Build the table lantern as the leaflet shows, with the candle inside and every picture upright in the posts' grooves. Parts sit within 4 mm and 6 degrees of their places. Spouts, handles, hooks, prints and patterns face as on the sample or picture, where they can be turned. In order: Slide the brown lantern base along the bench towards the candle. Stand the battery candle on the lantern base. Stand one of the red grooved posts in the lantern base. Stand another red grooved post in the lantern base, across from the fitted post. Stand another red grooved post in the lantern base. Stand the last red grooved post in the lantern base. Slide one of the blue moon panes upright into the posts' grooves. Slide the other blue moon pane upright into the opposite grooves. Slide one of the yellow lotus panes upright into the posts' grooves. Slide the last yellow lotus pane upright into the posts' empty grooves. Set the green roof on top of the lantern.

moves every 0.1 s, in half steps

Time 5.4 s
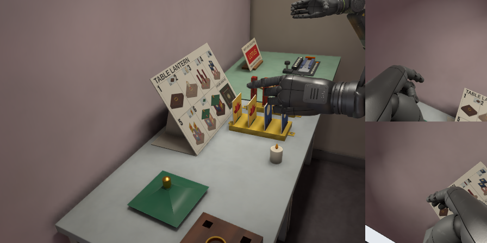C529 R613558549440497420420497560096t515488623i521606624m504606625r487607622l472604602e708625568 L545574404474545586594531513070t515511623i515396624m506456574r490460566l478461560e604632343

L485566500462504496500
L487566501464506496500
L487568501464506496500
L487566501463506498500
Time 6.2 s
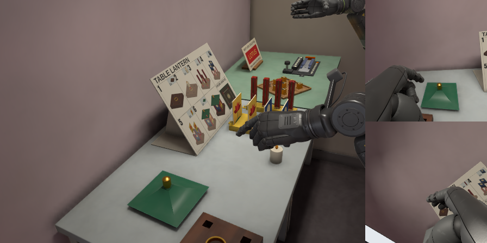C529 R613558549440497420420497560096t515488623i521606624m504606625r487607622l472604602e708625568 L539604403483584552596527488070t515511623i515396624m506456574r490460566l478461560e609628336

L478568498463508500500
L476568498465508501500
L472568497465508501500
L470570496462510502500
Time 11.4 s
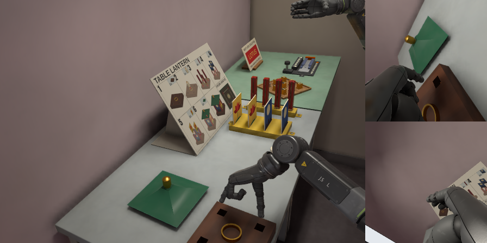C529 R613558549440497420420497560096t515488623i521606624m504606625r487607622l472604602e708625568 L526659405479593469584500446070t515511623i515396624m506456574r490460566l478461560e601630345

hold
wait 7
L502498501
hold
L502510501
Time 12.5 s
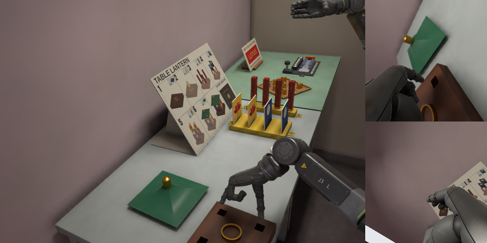C529 R613558549440497420420497560096t515488623i521606624m504606625r487607622l472604602e708625568 L527660406479593469584500445070t515511623i515396624m506456574r490460566l478461560e601630345

L500522500
L500534500
L501538498
L502534499
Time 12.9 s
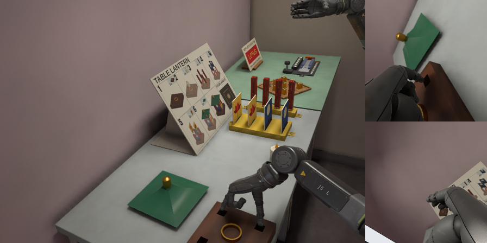C529 R613558549440497420420497560096t515488623i521606624m504606625r487607622l472604602e708625568 L527668405480593469584500445070t515511623i515396624m506456574r490460566l478461560e603633345

L502524499
L500512500
hold
hold
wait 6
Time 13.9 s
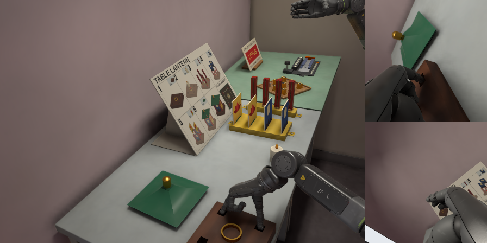C529 R613558549440497420420497560096t515488623i521606624m504606625r487607622l472604602e708625568 L526670406479593469584500445070t515511623i515396624m506456574r490460566l478461560e604634345

hold
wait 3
L509498519500498500500
L519498538
L528498557
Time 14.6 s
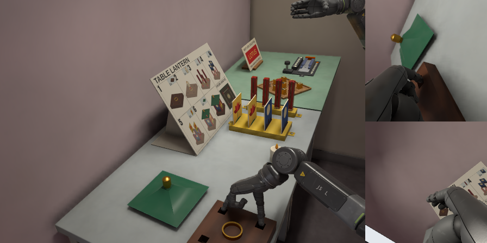C529 R613558549440498420420497560096t515488623i521606624m504606625r487607622l472604602e708625568 L528670410480593468584500446070t513511623i514396624m506456574r490460566l478461560e603635347

L533498569
L536498574t503500500i501499500
L536498574
L536498574500500500500i502499500
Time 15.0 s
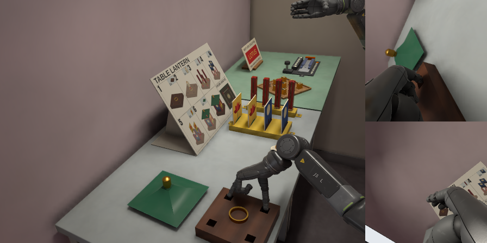C529 R613558549440497420420497560096t515488623i521606624m504606625r487607622l472604602e708625568 L535670424480593468584500446070t514511623i514396624m506456574r490460566l478461560e601641357

L537498572t503500500
L537498572t503500500
L536498574501498498500t504500500
L536498574i502499500
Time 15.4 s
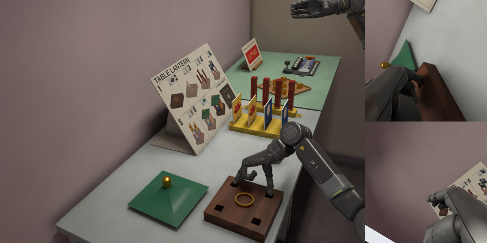C529 R613558549440497420420497560096t515488623i521606624m504606625r487607622l472604602e708625568 L541670439480593468585500448070t515511623i515396624m506456574r490460566l478461560e598646369

L536498574t504499500i502500500
L536498574502500501500t504497500i503501500
L537500572t504496501i503502501
L535500570t505497501i502503501e495508563
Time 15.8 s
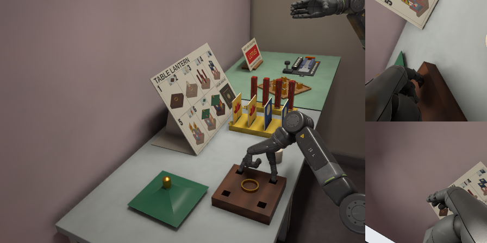C529 R613558549440497420420497560096t515488623i521606624m504606625r487607622l472604602e708624568 L548670454480593468585500448069t516510623i516396624m506456574r490460566l478461560e598650382

L534500565500500500500i501505501e496504559
L529500555t503497501i501506502
L522500541t502497501i501506502
L511496522i501506502
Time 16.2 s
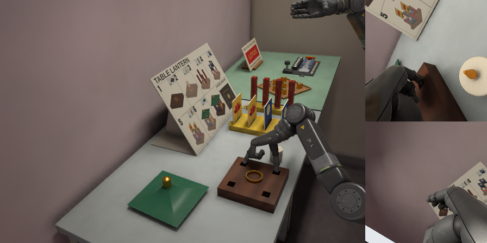C529 R613558549440497420420497560096t515488623i521606624m504606625r487607622l472604602e708624568 L553670464480593468586500448067t516510623i515399625m506456574r490460566l478461560e597651393

L506492508i501507502
L502482501i501506501
L501474498t501499500
L501468496t499502500i500496499
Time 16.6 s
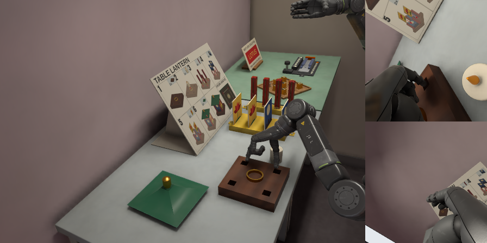C529 R613558549440497420420497560096t515488623i521606624m504606625r487607622l472604602e708625568 L553666464480593468585500448061t518507624i517406626m506456574r490460566l478461560e596650395

L501468496t498504500i499491498
L499478496t498503500i499491498
L499490496t498502500i499494499
hold
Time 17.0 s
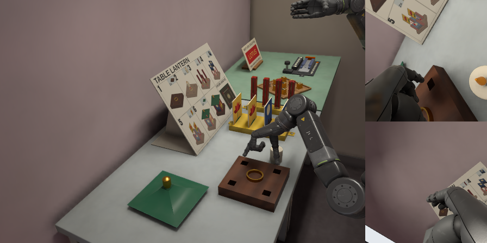C529 R613558549440497420420497560096t515488623i521606624m504606625r487607622l472604602e708625568 L553663464480593468585500448070t516511623i515395624m506456574r490460566l478461560e595649395

hold
hold
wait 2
L499500496
hold
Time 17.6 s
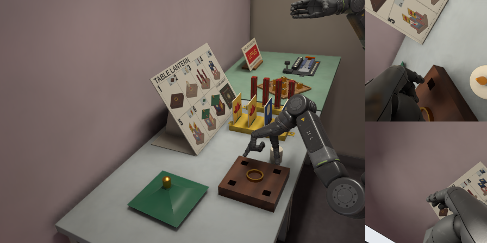C529 R613558549440497420420497560096t515488623i521606624m504606625r487607622l472604602e708625568 L553663464480593468585500448070t515512623i515397625m506456574r490460566l478461560e595649395

hold
hold
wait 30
L502488499500506500500t500494501i500502500
L504478499500516500500t500488501i500508500
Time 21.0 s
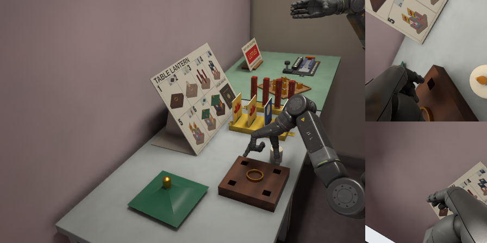C529 R613558549440497420420497560096t515488623i521606624m504606625r487607622l472604602e708625568 L553662464480593468585500447068t515510623i515398625m506456574r490460566l478461560e595648395

L504470499499526502500t500485501i500511500
L506466502498534501500t500488500
L507464504498538501500t500495500
L511466507498540501500t500498500i500502500
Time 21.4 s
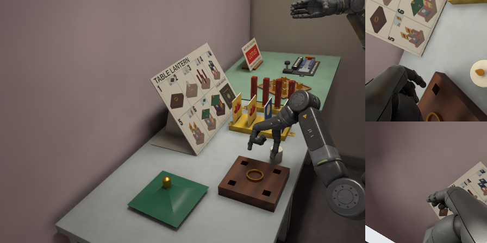C529 R613558549440497420420497560096t515488623i521606624m504606625r487607622l472604602e708624568 L554656465472592472570500429047t515495624i515409625m506456574r490460566l478461560e592646391

L511468507499538504500t500499500i500503500
L510470509499538504500
L510470509499538502500
L512472509499538502500
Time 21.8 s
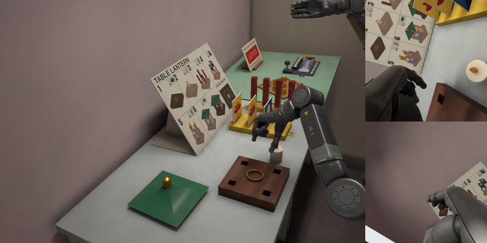C529 R613558549440497420420497560096t515488623i521606624m504606625r487607622l472604602e708625568 L556650468463591480548500412045t515494624i515412625m506456574r490460566l478461560e590642388

L512474509499540502500
L514474510499540502500
L516476510499538502500
L518480511499538502500
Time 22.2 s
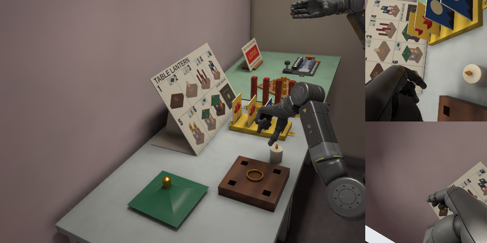C529 R613558549440497420420497560096t515488623i521606624m504606625r487607622l472604602e708625568 L558645471458590491521500402045t515494624i515412625m506456574r490460566l478461560e588639385

L521484514501538502500
L525486515501538502500
L531492517501540502500
L535500518501540502500
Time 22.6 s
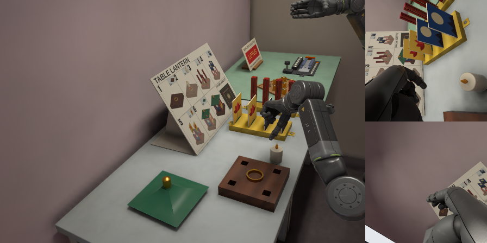C529 R613558549440497420420497560096t515488623i521606624m504606625r487607622l472604602e708625568 L563642475455589503493500400045t515494624i515412625m506456574r490460566l478461560e587637384

L540516521501538502500
L542530522501538502500
L533544515501536502500
L521548508501532502500
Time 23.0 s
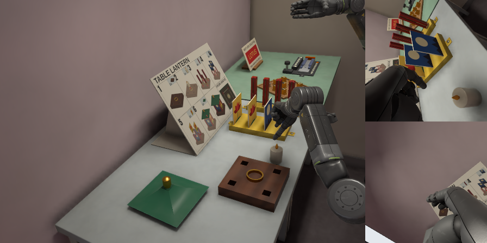C529 R613558549440497420420497560096t515488623i521606624m504606625r487607622l472604602e708625568 L571648481455588516466500406045t515494624i515412625m506456574r490460566l478461560e588639383

L510544501501524502500
L503532497502516501500
L501518496500508500500
hold
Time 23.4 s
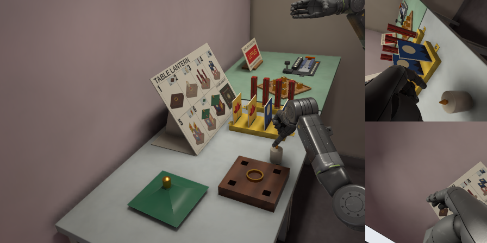C529 R613558549440497420420497560096t515488623i521606624m504606625r487607622l472604602e708625568 L572655481457588522454500411045t515494624i515412625m506456574r490460566l478461560e590641380

hold
L502516499
L502534499
L503550497
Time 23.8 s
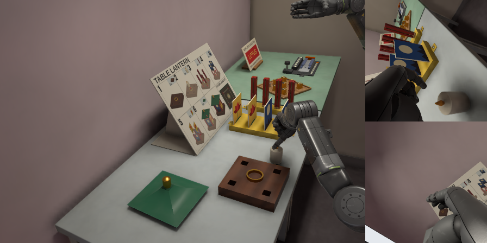C529 R613558549440497420420497560096t515488623i521606624m504606625r487607622l472604602e708625568 L572659481457588522454500411045t515494624i515412625m506456574r490460566l478461560e591643380

L501550496
L501544496
L501534498
L501518498
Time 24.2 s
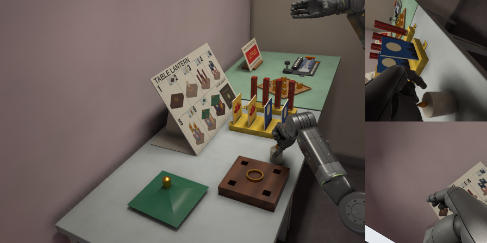C529 R613558549440497420420497560096t515488623i521606624m504606625r487607622l472604602e708625568 L572668481457588522454500411045t515494624i515412625m506456574r490460566l478461560e595646378

hold
hold
L497498495t500497500i500504500
L495500495t500495500i500506500
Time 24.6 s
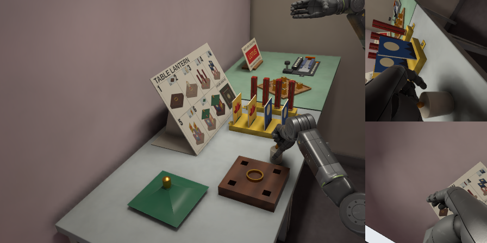C529 R613558549440497420420497560096t515488623i521606624m504606625r487607622l472604602e708625568 L572669481457588522454500411043t515493624i515414625m506456574r490460566l478461560e595646378

hold
Lt500496500i500505500
Lt500496500i500505500
Lt500496500i500505500
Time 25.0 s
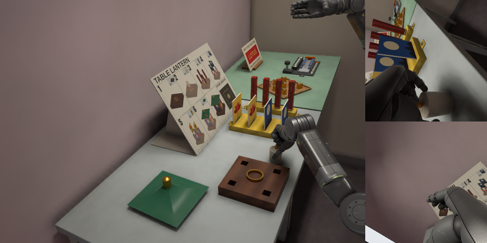C529 R613558549440497420420497560096t515488623i521606624m504606625r487607622l472604602e708625568 L572669481457588522454500411034t515488624i515421625m506456574r490460566l478461560e595646377

Lt500496500i500505500
Lt500496500i500505500
Lt500496500
Lt500496500i499504500
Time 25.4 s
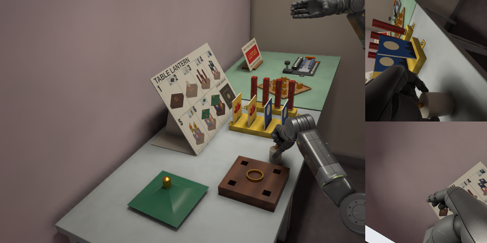C529 R613558549440497420420497560096t515488623i521606624m504606625r487607622l472604602e708625568 L572669481457588522454500411027t515483624i515426625m506456574r490460566l478461560e595646377

Lt500496500i499504500
Lt500499500i500501500
Lt500492499i501508499m500500499r500500499l501499499
Lt501485497i502515496m500500497r500500497l501500497
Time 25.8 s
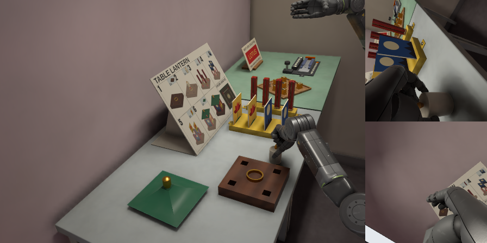C529 R613558549440497420420497560096t515488623i521606624m504606625r487607622l472604602e708625568 L572669481457588522454500411025t515482624i515427625m506457573r490460566l479461559e595646377

Lt501480496i502520495l501500497
Lm500500497r500500497l501500497
Lt501479496i502520495m500500497r500500497l501499497
Li503520495m500500497
L501494498m500500497r500500497l500500498
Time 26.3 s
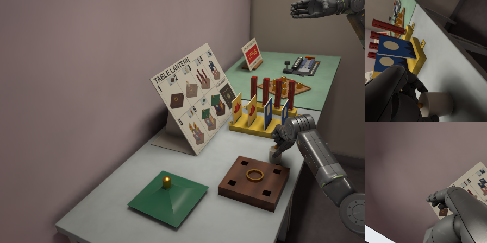C529 R613558549440497420420497560096t515488623i521606624m504606625r487607622l472604602e708625568 L572669481457588522454500411024t515481624i514428625m507456569r490460561l479460555e595646377

L501474496m500500497r500500497l500500498
L498452493
L483436479500502500500m500500497r500499497l500499498
L467434462
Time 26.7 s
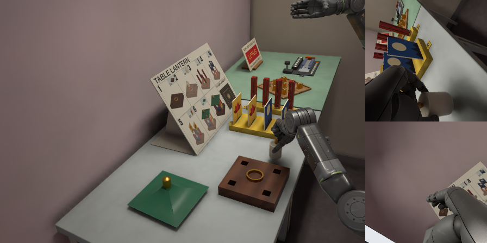C529 R613558549440497420420497560096t515488623i521606624m504606625r487607622l472604602e708625568 L571662479457588522454500411024t515481624i515428625m507456566r490460558l479460553e592643377

L448442438500504500500
L438456423500504500500m500499498r500499499l500499499
L430466413
L430474413500502500500
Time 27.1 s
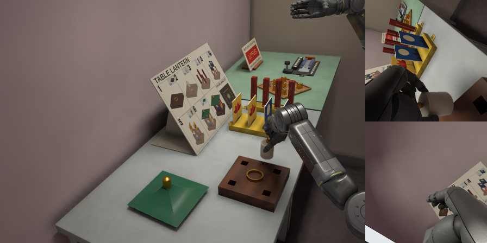C529 R613558549440497420420497560096t515488623i521606624m504606625r487607622l472604602e708625568 L558652465458587523452500412024t515481624i515428625m507456563r490459557l478459551e590634366

L436486421500504500500r499499499
L444498431
L463514453
L482522474
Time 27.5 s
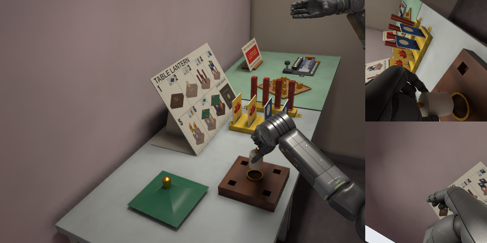C529 R613558549440497420420497560096t515488623i521606624m504606625r487607622l472604602e708625568 L547651451458588524450500413024t515481624i515428625m507455563r490458556l478459551e591630358

L494516490500502500500
hold
hold
hold
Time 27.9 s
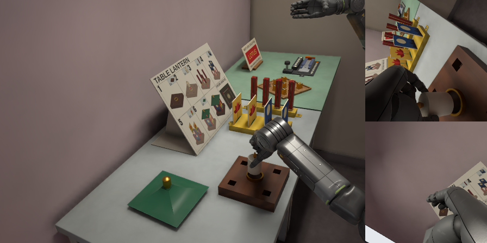C529 R613558549440497420420497560096t515488623i521606624m504606625r487607622l472604602e708625568 L546654450458588525449500414024t515481624i515428625m507455563r490458556l478459551e592631357

hold
hold
L502498501
hold
L502498501
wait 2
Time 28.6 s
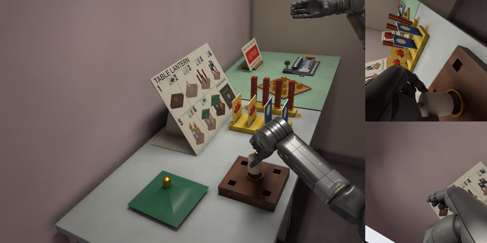C529 R613558549440497420420497560096t515488623i521606624m504606625r487607622l472604602e708625568 L546654450458588525449500414024t515481624i515428625m507455563r490458556l478459551e592631357

hold
L503506497
L505514495
L503520497
L502520499
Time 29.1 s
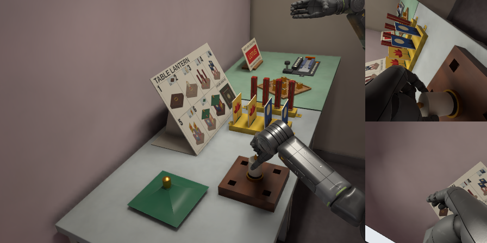C529 R613558549440497420420497560096t515488623i521606624m504606625r487607622l472604602e708625568 L546656449458588525449500414024t515481624i515428625m507455563r490458556l478459551e593632357

L502520499
L501518498
hold
hold
